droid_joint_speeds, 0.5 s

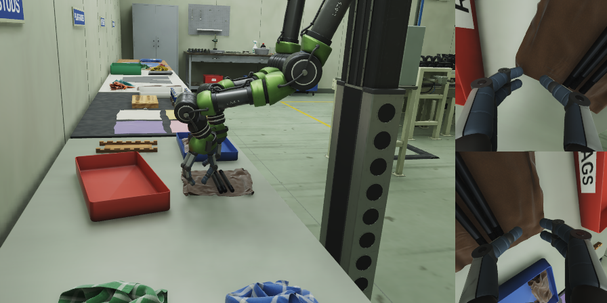R joints -24 1 82 8 -94 34, 461 -70 884, 43 -7 -90, 88 -17 43, 28, tips 0 -23 146, 12 22 147, -12 22 147. L joints -15 16 61 17 -103 31, 491 92 871, 13 3 -99, -95 -29 -14, 27, tips 0 23 146, 12 -21 146, -12 -22 147. Torso joints 830. Base. Camera 668 1257 1316, -22 -93 -29, -98 21 4

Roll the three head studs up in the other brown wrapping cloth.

[0.27, 0.37, -0.61, 0.21, -0.24, -0.17, 0.78, 0.000, 0.000, 0.000, 0.000, 0.000, 0.000, 0.000, 0.000, 0.000, 0.00, 0.09, -0.18, 0.02, 0.01, -0.07, 0.79, 0.000, 0.000, 0.000, 0.000, 0.000, 0.000, 0.000, 0.000, 0.000, 0.000, 0.000, 0.000, 0.000]
